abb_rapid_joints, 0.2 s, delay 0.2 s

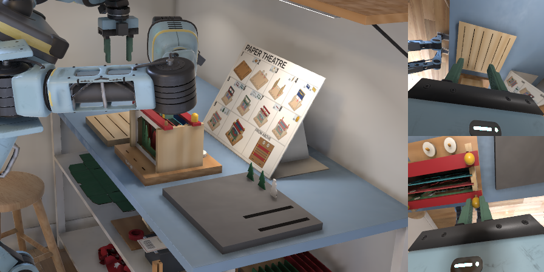R joints 124 31 -83 108 96 -98 70, 461 -105 965, 0 0 -100, 15 -99 0, 17. L joints 147 60 -105 114 106 -94 -34, 449 302 1002, -1 0 -100, 100 6 -1, 55. Torso joints 373. Base. Camera -74 -1633 1535, 36 86 -36, 93 -37 3
T_ROB_R: MoveAbsJ [123.6,30.6,-83.0,108.3,96.4,-97.7,69.7], vmax, fine, tool0;
T_ROB_R: g_MoveTo 16.8;
T_ROB_L: MoveAbsJ [147.2,60.4,-104.8,114.4,106.3,-93.6,-33.8], vmax, fine, tool0;
T_ROB_L: g_MoveTo 54.5;
Set_torso [373.2];
Set_base [0.0,0.0,0.0];

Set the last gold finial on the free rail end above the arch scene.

T_ROB_R: MoveAbsJ [122.1,30.8,-83.8,108.8,94.7,-96.6,69.2], vmax, fine, tool0;
T_ROB_R: g_MoveTo 0.0;
Set_base [0.1,-0.1,0.0];
